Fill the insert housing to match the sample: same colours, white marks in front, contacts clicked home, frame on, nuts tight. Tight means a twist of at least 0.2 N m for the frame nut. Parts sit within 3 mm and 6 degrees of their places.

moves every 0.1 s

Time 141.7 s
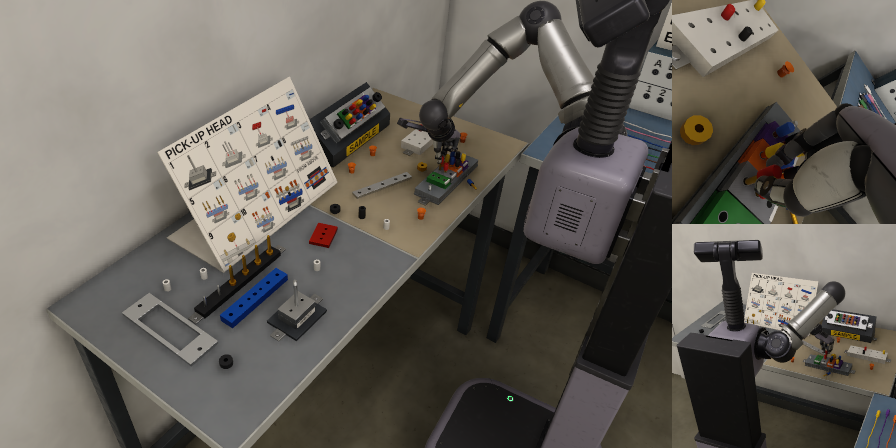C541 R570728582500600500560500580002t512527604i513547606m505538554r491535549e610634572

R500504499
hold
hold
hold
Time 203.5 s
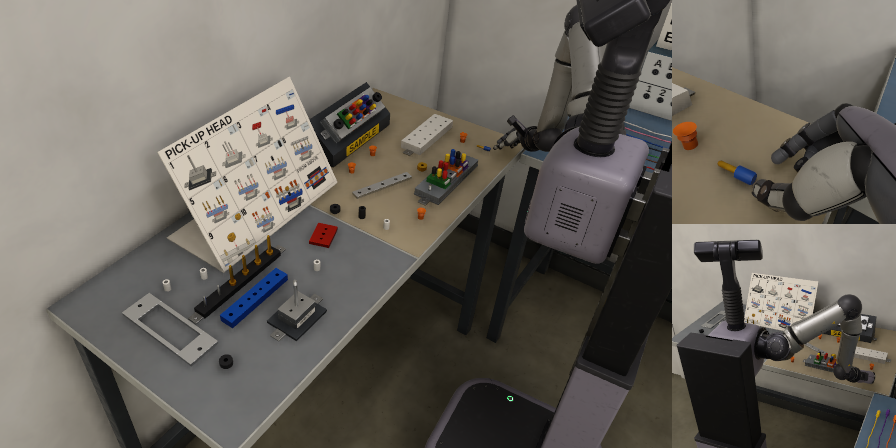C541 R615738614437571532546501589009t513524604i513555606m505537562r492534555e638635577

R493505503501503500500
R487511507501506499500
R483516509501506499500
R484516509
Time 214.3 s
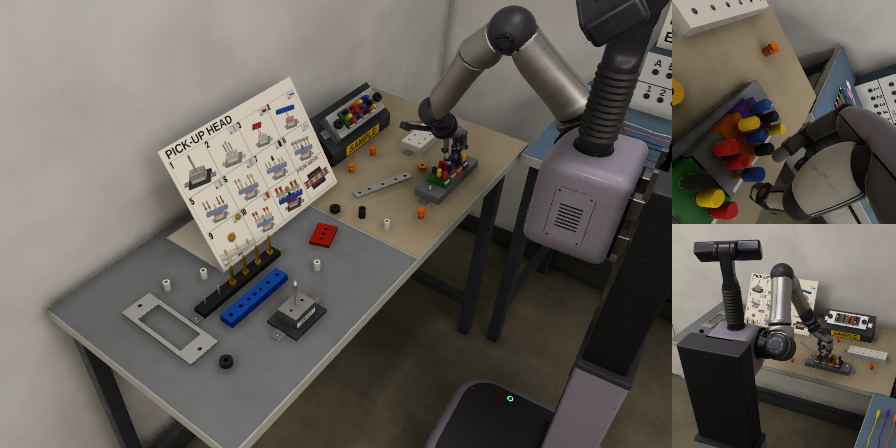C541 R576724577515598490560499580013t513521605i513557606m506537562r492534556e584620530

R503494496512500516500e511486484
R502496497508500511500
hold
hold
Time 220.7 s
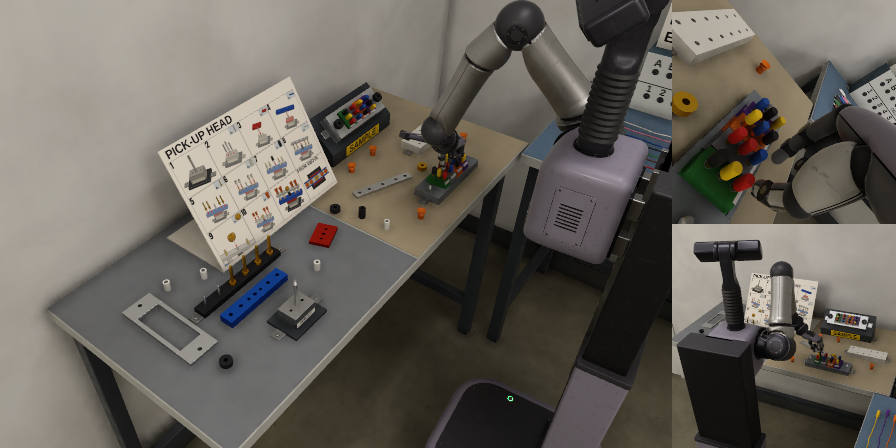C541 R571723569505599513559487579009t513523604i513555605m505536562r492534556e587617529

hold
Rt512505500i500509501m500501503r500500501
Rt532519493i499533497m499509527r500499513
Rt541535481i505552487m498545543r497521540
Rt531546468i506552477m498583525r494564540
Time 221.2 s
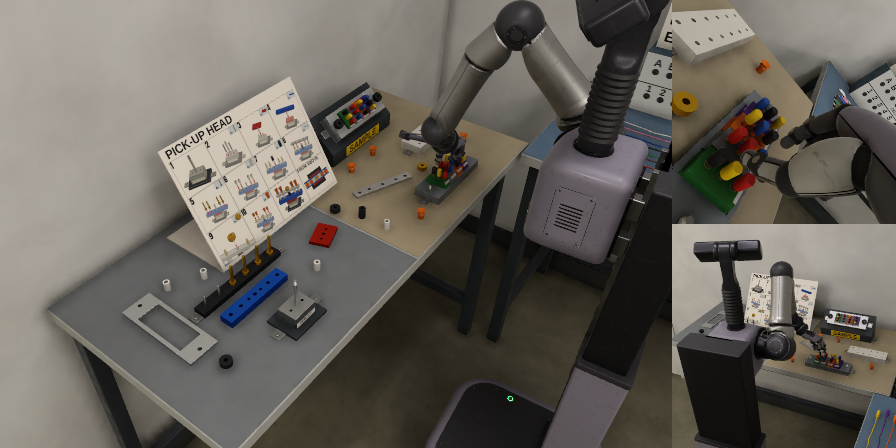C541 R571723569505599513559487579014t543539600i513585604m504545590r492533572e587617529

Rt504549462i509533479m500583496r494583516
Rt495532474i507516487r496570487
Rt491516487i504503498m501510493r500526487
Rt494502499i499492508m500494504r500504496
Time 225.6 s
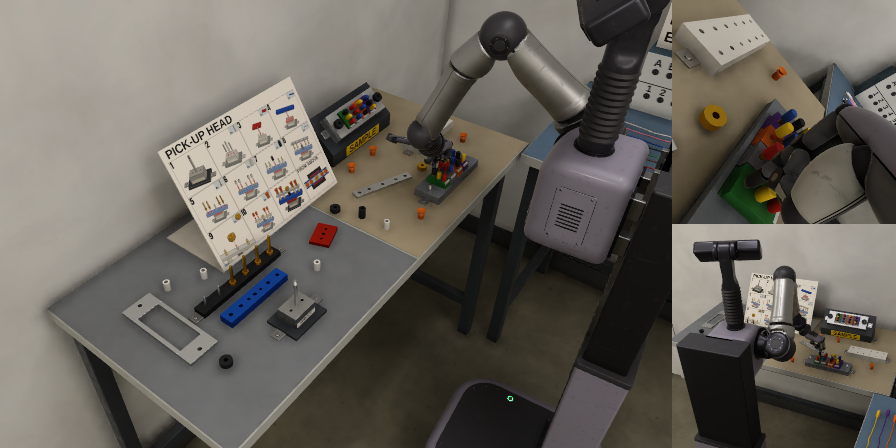C541 R565729574506599513560486579000t518537568i515539604m505537562r492534556e581624533

hold
R500508499i500501501
R499498498i500502501
R500487500e510490501
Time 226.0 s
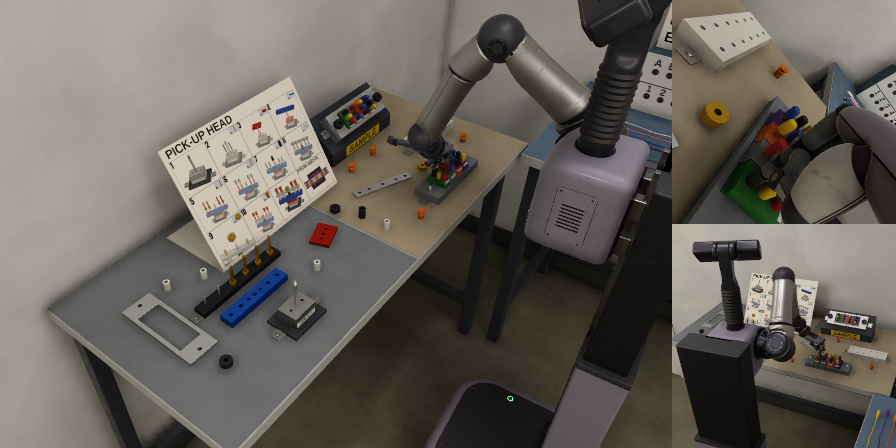C541 R565730574506599513560486579000t518537568i515539604m505537562r492534556e580625533

R505485506e513488504
R511487514e513489507
R516493517e509494509
R515497518i500499500e506497509
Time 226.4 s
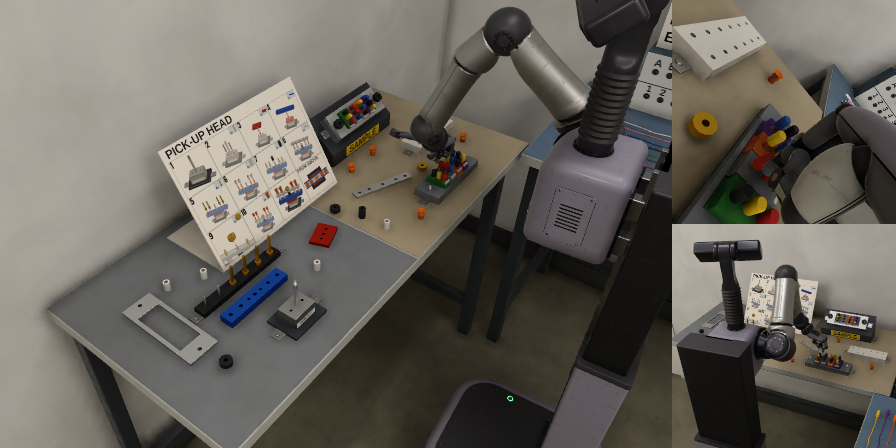C541 R567726578506599512560487579000t518537568i515541605m505537562r492534556e584622534

R510499513
hold
hold
hold
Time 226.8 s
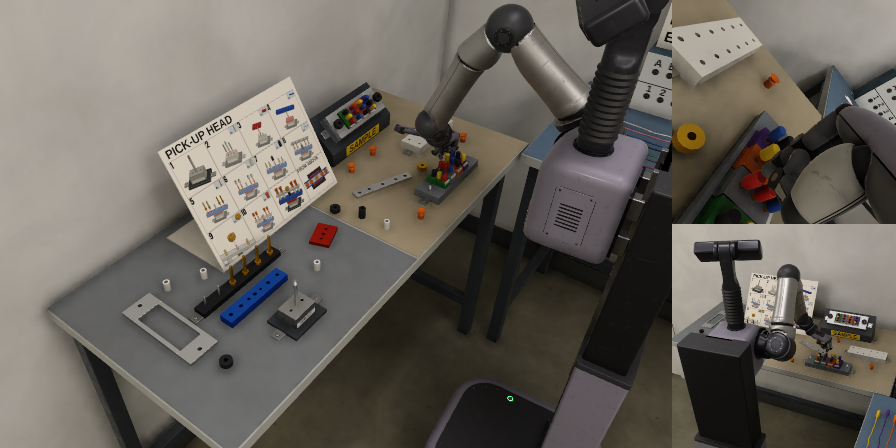C541 R570726581506599512560487579000t518537568i515539604m505537562r492534556e585621536

hold
R501501499
R500503498501499501500
R500509498
R500515498
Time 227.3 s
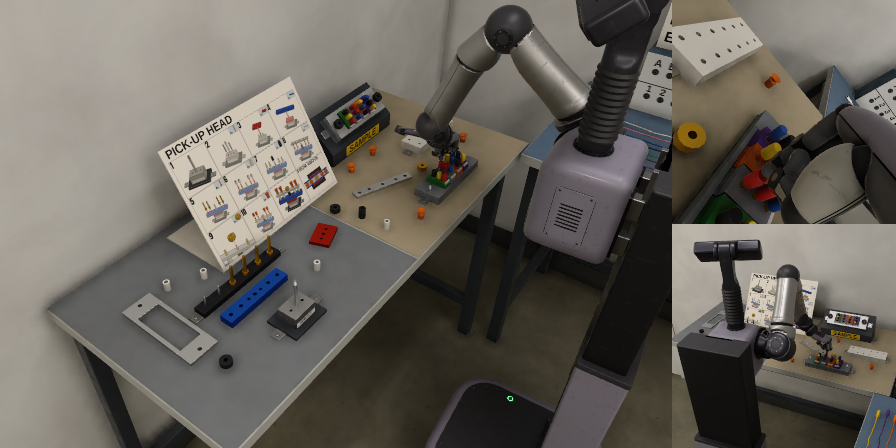C541 R570727581505599513560487579000t518537568i515539604m505537562r492534556e584622535

R500516499500500500500
R500516498
R500515498
R500507499i499502501
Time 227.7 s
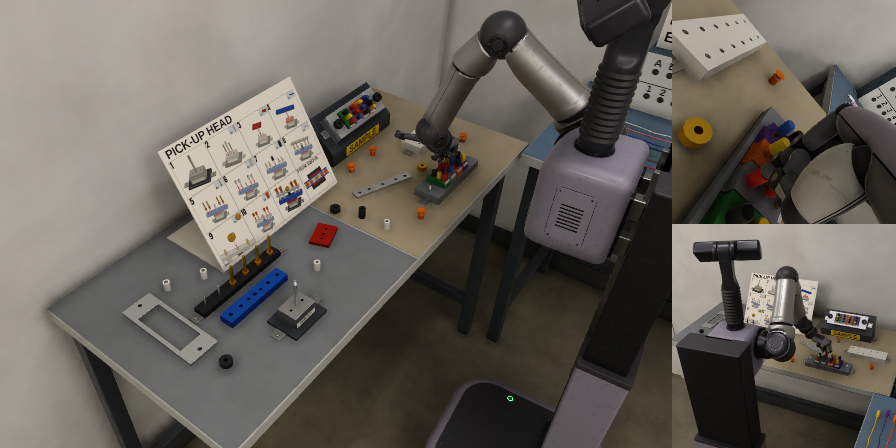C541 R570730581505599514560486579000t518537568i515538604m505537562r492534556e582624535

R500497499
R501487498e512488501
R508485493i499503501
R514487489i500501500
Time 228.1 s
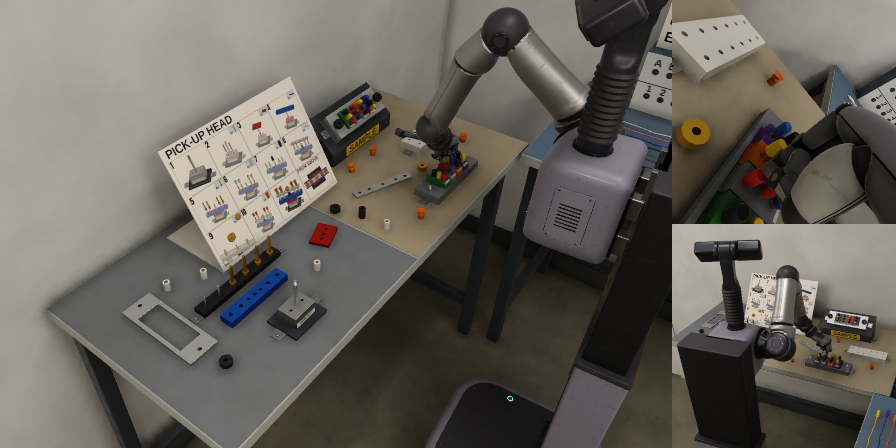C541 R570729581505599513560487579000t518537568i514540605m505537562r492534556e584622535

R513494489
R506501494i500499500
R500509498i500498500
R499515500
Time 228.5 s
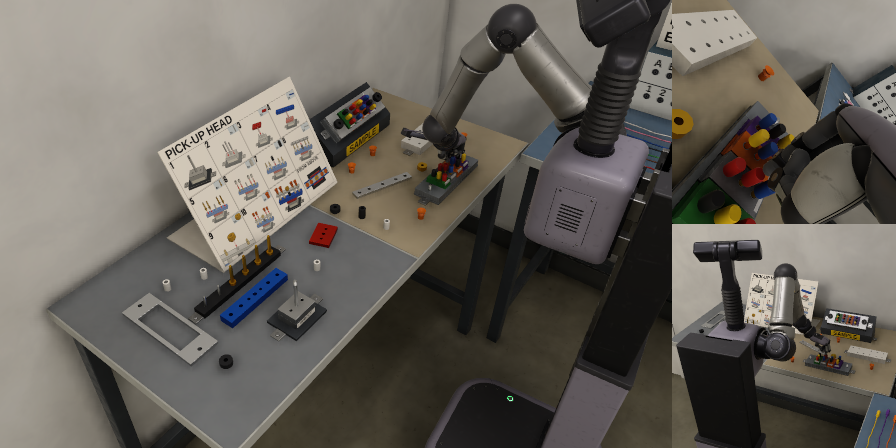C541 R573727578505599513560487579000t518537568i514541605m505537562r492534556e584621533

R499516500i500499500
R500515499i500501500
R499514499
R498509500
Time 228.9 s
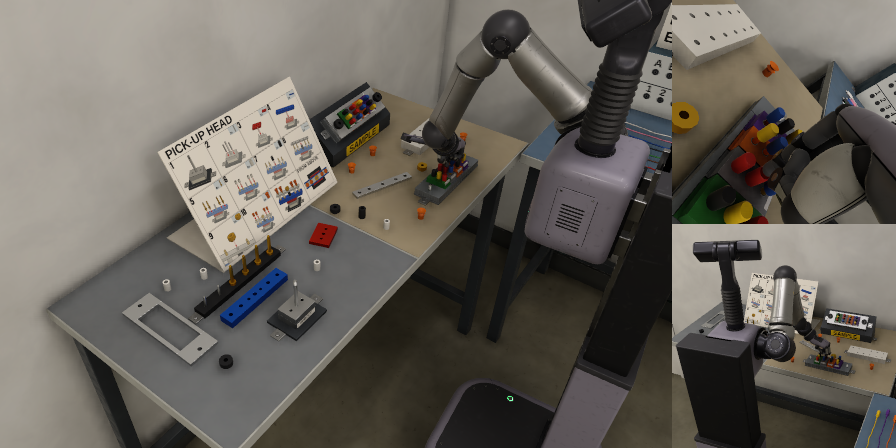C541 R573730579505599514560486579000t518537568i514540604m505537562r492534556e582623533

R498495499i500502501
R500485498i499503501e513487500
R507483494e515484497
R513486489i500498499
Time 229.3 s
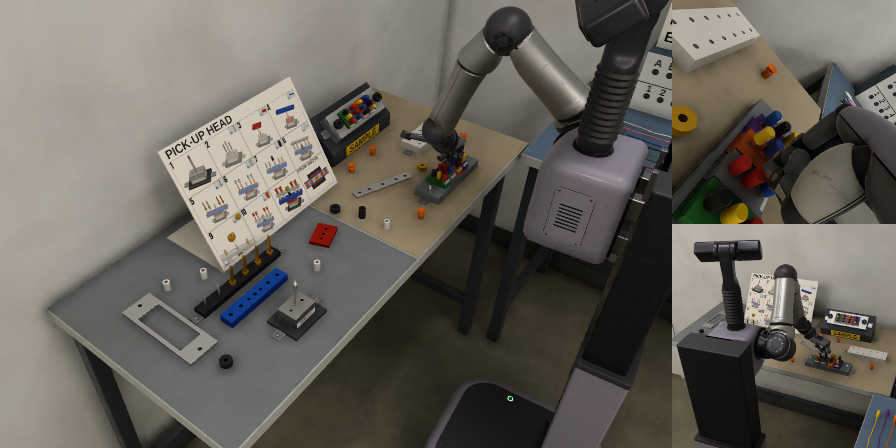C541 R573728578505599513560487579000t518537568i514542605m505537562r492534556e584621533

R512494490
R506501494
R501510498
R500516500i500501501
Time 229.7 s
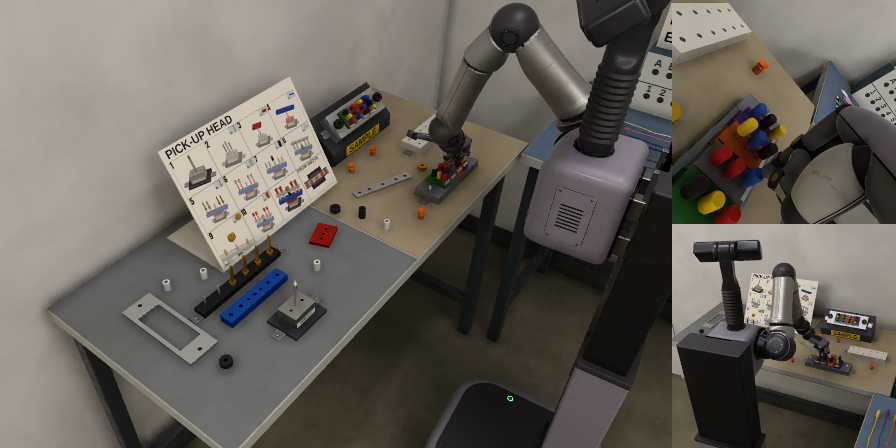C541 R576727576505599513559487579000t518537568i515538604m505537562r492534556e585619532

R499517500
R499517498
Ri499503501
R499508500i499502501
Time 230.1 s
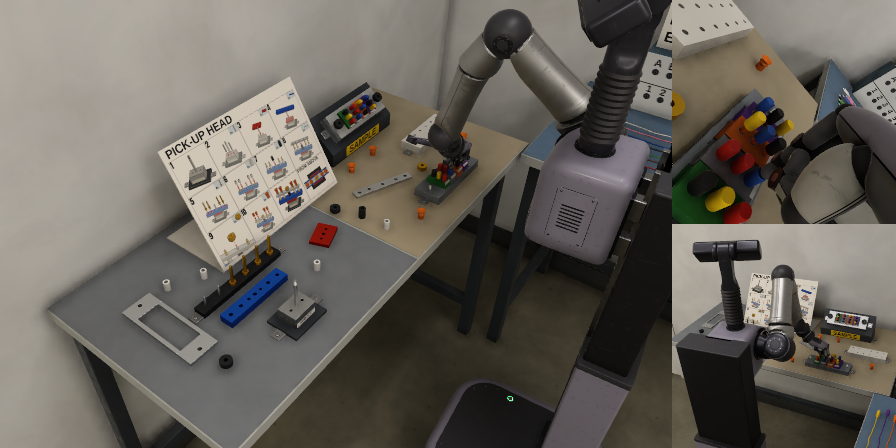C541 R577730576505599514560486579000t518537568i515537603m505537562r492534556e582622531

R499497500
R500487501i499504501e513488503
R505485507i499505501
R510486512i500502501
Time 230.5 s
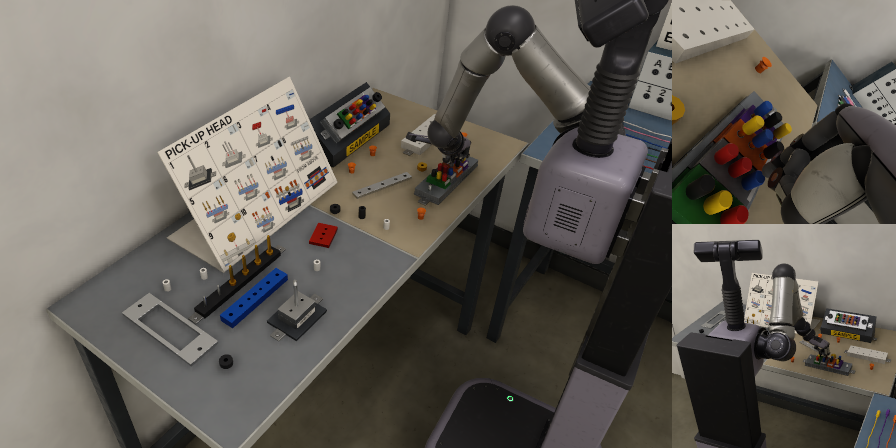C541 R576728577505599513560487579000t518537568i515539604m505537562r492534556e585620532

R514493515
R514497516
Ri500499500
R505499506i500499500
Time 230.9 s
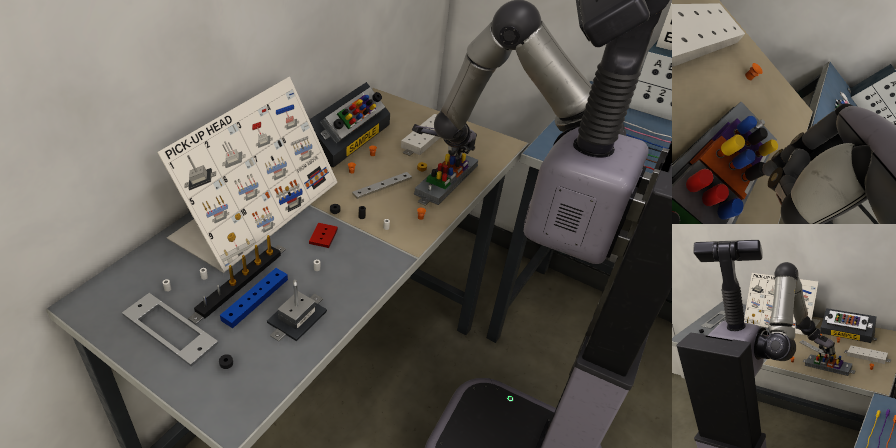C541 R580726582505599513560487579000t518537568i515541605m505537562r492534556e587618534

R502499502
hold
hold
hold
R500502500
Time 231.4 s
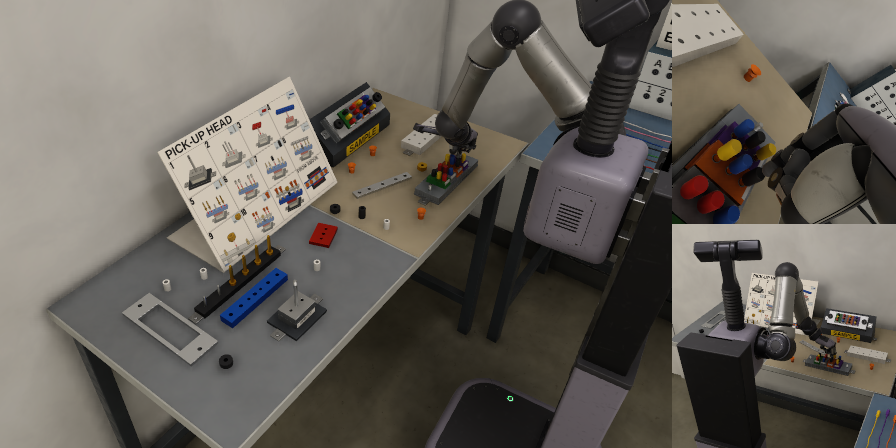C541 R581726582505599513560487579000t518537568i515540605m505537562r492534556e587618534

R501505501
R501511501
R500515500
R500516499
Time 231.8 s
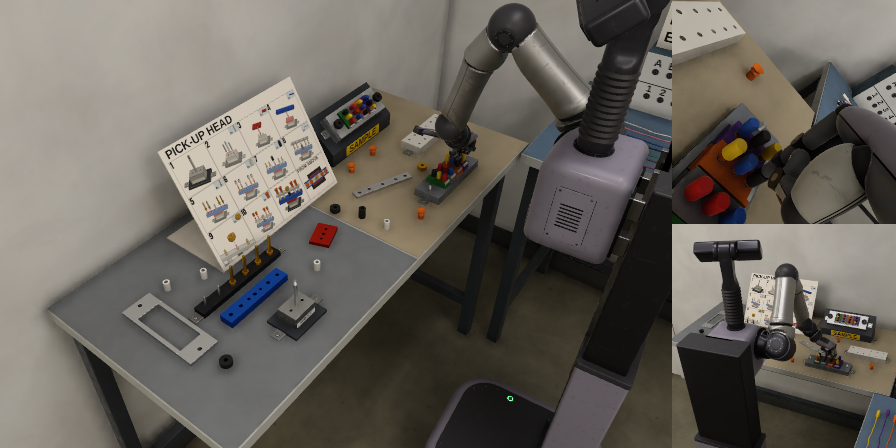C541 R581728583505599513560486579000t518537568i515539604m505537562r492534556e585620534

R500517498e490513506
R500516499i499502501e493511507
R500508499e498505505
R500498499
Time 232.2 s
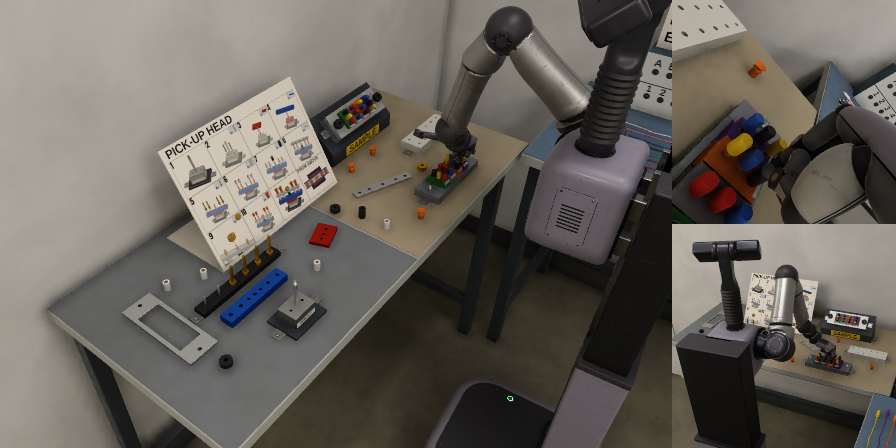C541 R581730583505599514560486579000t518537568i515538604m505537562r492534556e584622535

R499488500498500499500
R493485505i499503501
R487487509
R489494507i500501500
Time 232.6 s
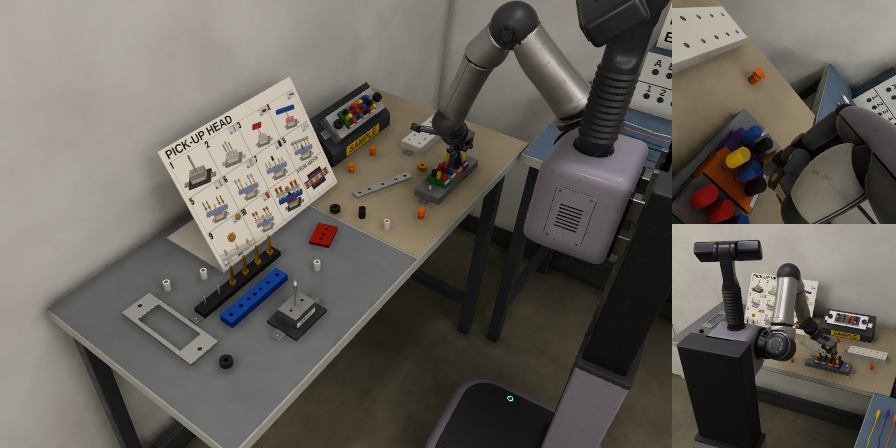C541 R579726584506599513560486579000t518537568i514541605m505537562r492534556e586620536

R494502504
R498509501i500499500
R500515499i500499500
R500516499i500502501
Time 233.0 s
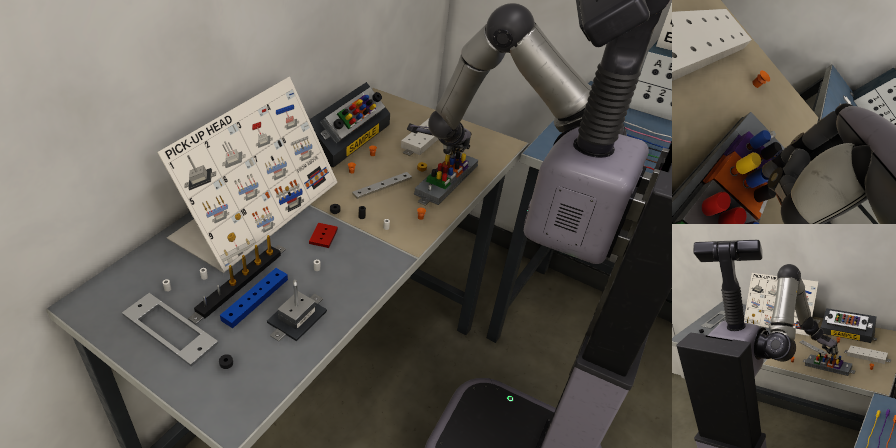C541 R578728585506599513560486579000t518537568i515540604m505537562r492534556e585621536

R500517498i500500501
R500515499
R500509499
R499498499i500499500e505497504
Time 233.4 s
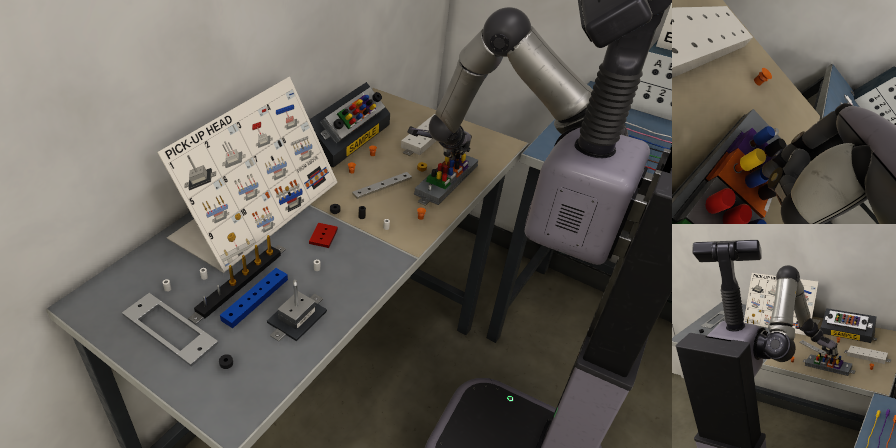C541 R578730585506599514560485579000t518537568i515540604m505537562r492534556e583623536

R498488500
R492486505i499500500
R487487509i500501500
Ri500501500
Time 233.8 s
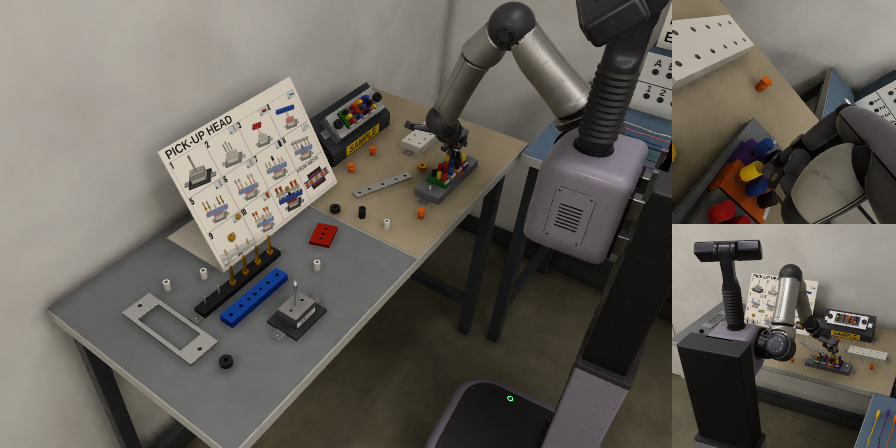C541 R575726587506599513560486579000t518537568i515539604m505537562r492534556e586621538

R494499503
R499508500i500501501
R501516499i500501500
R501518499
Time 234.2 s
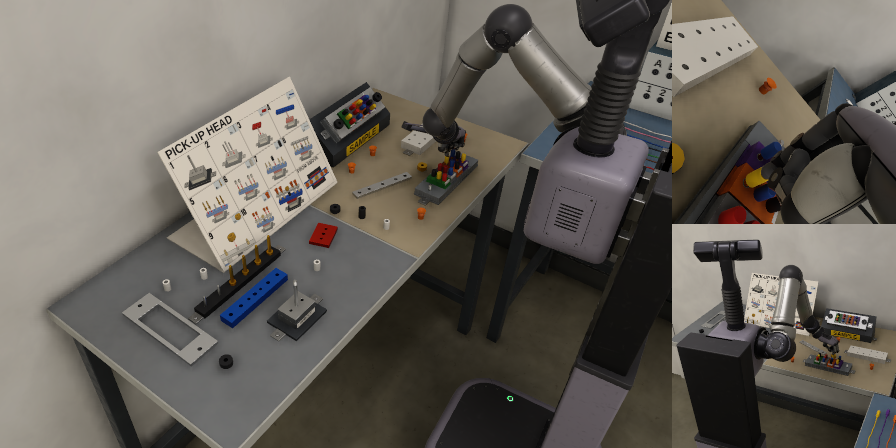C541 R575728588506599513560486579000t518537568i515537604m505537562r492534556e585622538

R500517498
R500516498
R499508500
R499497499i499504502e505497503
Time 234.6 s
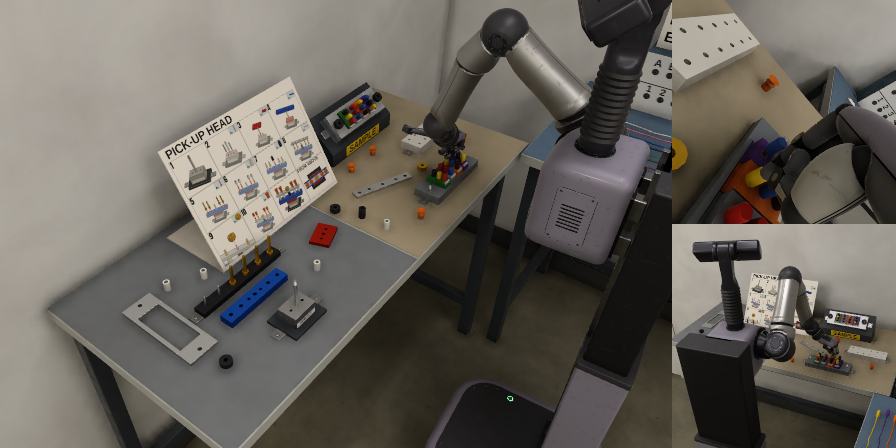C541 R575730588505599514560486579000t518537568i515536602m505537562r492534556e583624538

R500487500e512489502
R505485507i499504502
R510487513i499503501
R514493516i500501500
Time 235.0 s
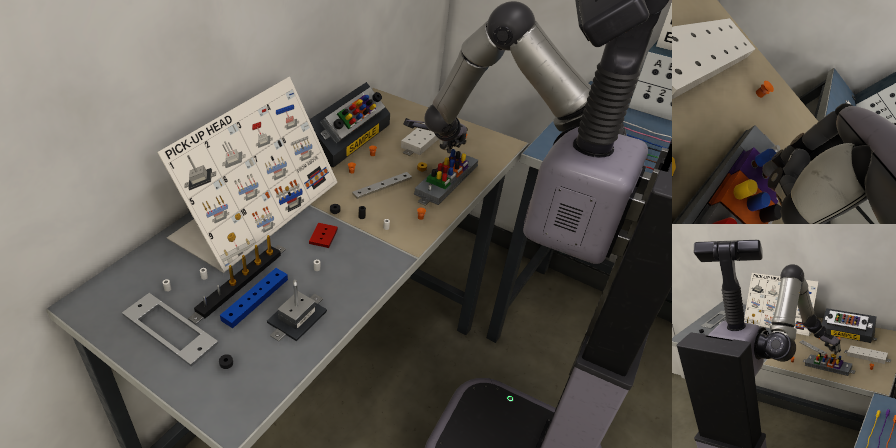C541 R576727590506599513560487579000t518537568i514541605m505537562r492534556e586621539

R513497516
R509499512
Ri500501501
hold
